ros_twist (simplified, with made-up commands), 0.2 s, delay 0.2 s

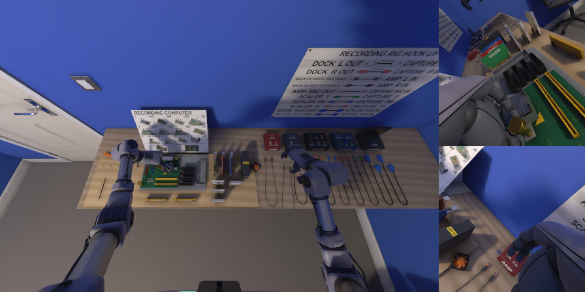R 432 -330 246, 0 0 -100, 96 26 0, 62, tips 15 8 124, 24 85 125, 5 85 125, -11 40 66, -27 38 59. L 469 359 84, 0 1 -100, -7 100 1, 11, tips 15 -30 124, 22 -68 126, 5 -44 63, -12 -43 56, -27 -39 52. Base. Head 0 66. Camera 220 0 926, 41 0 -91, 0 -100 0

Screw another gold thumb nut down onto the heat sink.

right_twist: {linear: {x: 0.000, y: 0.000, z: 0.000}, angular: {x: 0.00, y: 0.00, z: 0.00}}
right_gripper: {position: 0.062}
right_thumb: {thumb_x: 0.000, thumb_y: 0.000, thumb_z: 0.000}
right_index: {index_x: 0.000, index_y: 0.000, index_z: 0.000}
right_middle: {middle_x: 0.000, middle_y: 0.000, middle_z: 0.000}
right_ring: {ring_x: 0.000, ring_y: 0.000, ring_z: 0.000}
right_little: {little_x: 0.000, little_y: 0.000, little_z: 0.000}
left_twist: {linear: {x: -0.005, y: 0.007, z: -0.002}, angular: {x: -0.01, y: 0.02, z: 2.23}}
left_gripper: {position: 0.015}
left_thumb: {thumb_x: 0.000, thumb_y: 0.000, thumb_z: 0.000}
left_index: {index_x: 0.000, index_y: 0.000, index_z: 0.000}
left_middle: {middle_x: 0.000, middle_y: 0.000, middle_z: 0.000}
left_ring: {ring_x: 0.000, ring_y: 0.000, ring_z: 0.000}
left_little: {little_x: 0.000, little_y: 0.000, little_z: 0.000}
cmd_vel: {linear: {x: 0.000, y: 0.000}, angular: {z: 0.00}}
head: {pan: 0.00, tilt: 0.00}
